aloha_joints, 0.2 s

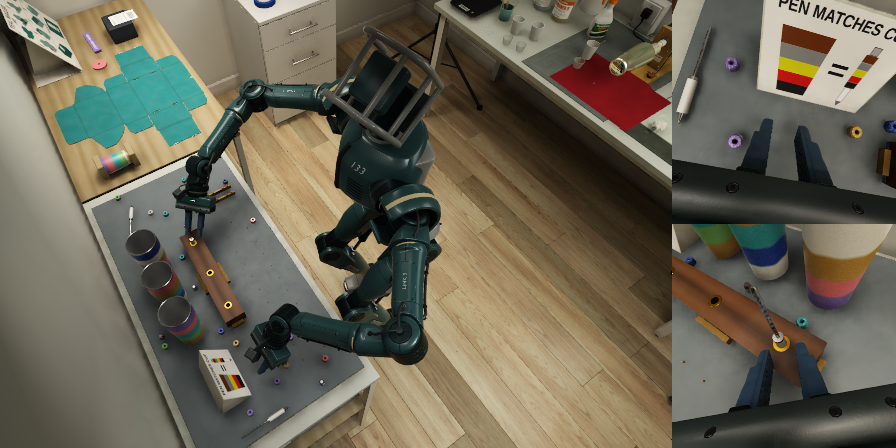R joints 79 38 -92 80 -79 38 -27, 607 -93 80, 36 59 -72, 86 -50 2, 26. L joints 103 68 -122 109 -122 55 70, 508 372 68, 48 13 -87, 27 -96 0, 26. Torso joints 360. Base. Camera 408 753 1287, -17 -51 -84, -95 32 -1
[1.803, 1.190, -2.136, 1.909, -2.129, 0.966, 1.225, 0.23, 1.380, 0.660, -1.609, 1.398, -1.386, 0.667, -0.468, 0.24, 0.360, 0.000, 0.000, 0.000]

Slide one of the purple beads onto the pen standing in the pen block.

[1.822, 1.257, -2.125, 1.948, -2.143, 1.036, 1.282, 0.23, 1.391, 0.783, -1.602, 1.476, -1.370, 0.711, -0.478, 0.24, 0.359, 0.000, 0.000, 0.000]
